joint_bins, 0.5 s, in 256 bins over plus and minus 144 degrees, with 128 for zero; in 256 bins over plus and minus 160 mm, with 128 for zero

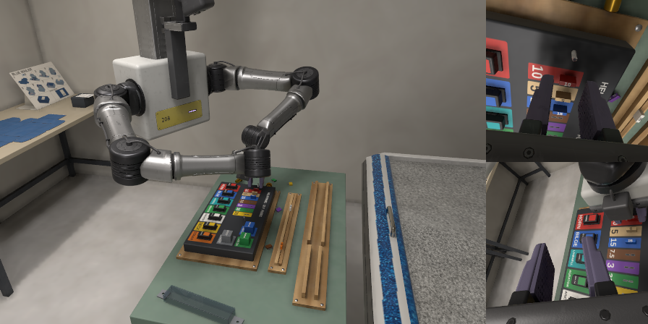R joints 81 26 -90 81 -33 94 -70, 456 -49 201, -80 41 -43, 58 70 -41, 33. L joints 93 26 -114 117 -98 69 -147, 410 71 68, 0 0 -100, 85 53 0, 30. Torso joints 361. Base. Camera 1185 -757 705, -64 63 -44, 71 70 -2

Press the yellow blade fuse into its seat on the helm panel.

127 118 129 122 127 125 130 89 131 135 129 132 130 130 150 89 129 128 128 128
